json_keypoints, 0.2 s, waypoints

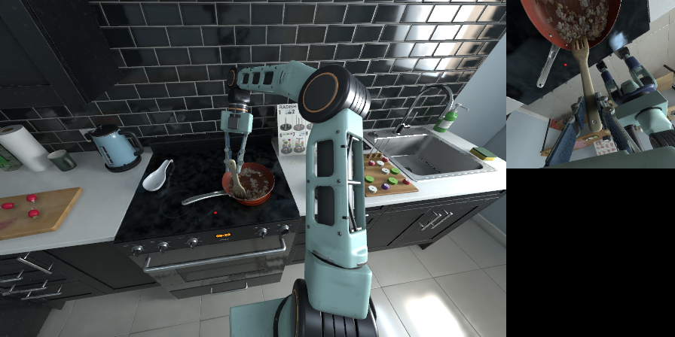R 474 124 260, -47 17 -86, -32 -95 -1, 23. Base. Camera 3 123 671, 74 -11 -67, -14 -99 0
{"arm": {"points": [531.0, 103.0, 363.9, 481.1, 143.7, 260.5, 467.2, 103.5, 260.0]}, "base": [0.0, 0.0, 0.000]}

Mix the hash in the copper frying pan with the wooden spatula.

{"arm": {"points": [559.2, 90.0, 361.6, 520.6, 123.7, 252.7, 511.1, 106.1, 252.4]}, "base": [-0.2, 0.3, 0.000]}
